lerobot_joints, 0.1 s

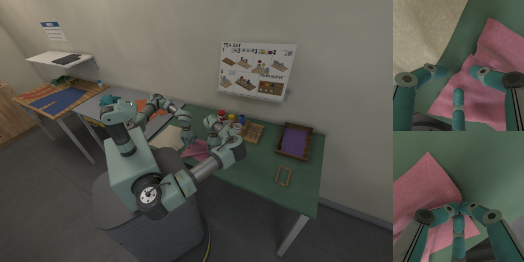R joints 96 0 -104 87 -115 97 7, 464 64 43, 2 -8 -100, -65 -76 5, 4, tips 0 -6 147, 6 6 148, -13 8 144. L joints 81 56 -92 132 -133 109 42, 355 251 24, -4 5 -100, 100 1 -4, 37, tips 0 27 146, 23 -13 147, -23 -13 147. Torso joints 273. Base. Camera 104 -582 892, 27 70 -66, 88 -46 -13
{"right_j1.pos": 95.5, "right_j2.pos": -0.3, "right_j3.pos": -104.4, "right_j4.pos": 86.9, "right_j5.pos": -114.7, "right_j6.pos": 96.5, "right_j7.pos": 7.0, "right_grip.pos": 3, "right_thumb_x.pos": 0.0, "right_thumb_y.pos": -6.3, "right_thumb_z.pos": 147.3, "right_index_x.pos": 6.0, "right_index_y.pos": 6.2, "right_index_z.pos": 148.1, "right_middle_x.pos": -13.0, "right_middle_y.pos": 8.0, "right_middle_z.pos": 144.4, "left_j1.pos": 81.5, "left_j2.pos": 55.8, "left_j3.pos": -91.6, "left_j4.pos": 132.3, "left_j5.pos": -133.3, "left_j6.pos": 109.4, "left_j7.pos": 42.0, "left_grip.pos": 26, "left_thumb_x.pos": 0.0, "left_thumb_y.pos": 26.8, "left_thumb_z.pos": 146.4, "left_index_x.pos": 23.1, "left_index_y.pos": -13.3, "left_index_z.pos": 146.6, "left_middle_x.pos": -22.8, "left_middle_y.pos": -13.1, "left_middle_z.pos": 146.6, "t1.pos": 272.8, "forward.pos": 0.0, "left.pos": 0.0, "turn_left.pos": 0.0}

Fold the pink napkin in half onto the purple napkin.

{"right_j1.pos": 95.5, "right_j2.pos": -0.3, "right_j3.pos": -104.4, "right_j4.pos": 86.9, "right_j5.pos": -114.7, "right_j6.pos": 96.5, "right_j7.pos": 7.0, "right_grip.pos": 0, "right_thumb_x.pos": 0.0, "right_thumb_y.pos": 1.5, "right_thumb_z.pos": 143.5, "right_index_x.pos": -2.6, "right_index_y.pos": -1.8, "right_index_z.pos": 142.3, "right_middle_x.pos": -11.6, "right_middle_y.pos": 7.0, "right_middle_z.pos": 143.7, "left_j1.pos": 81.2, "left_j2.pos": 55.9, "left_j3.pos": -91.6, "left_j4.pos": 132.3, "left_j5.pos": -133.4, "left_j6.pos": 109.2, "left_j7.pos": 42.1, "left_grip.pos": 33, "left_thumb_x.pos": 0.0, "left_thumb_y.pos": 32.8, "left_thumb_z.pos": 146.4, "left_index_x.pos": 28.1, "left_index_y.pos": -16.3, "left_index_z.pos": 146.6, "left_middle_x.pos": -27.8, "left_middle_y.pos": -16.1, "left_middle_z.pos": 146.6, "t1.pos": 272.7, "forward.pos": -0.1, "left.pos": 0.1, "turn_left.pos": 0.0}
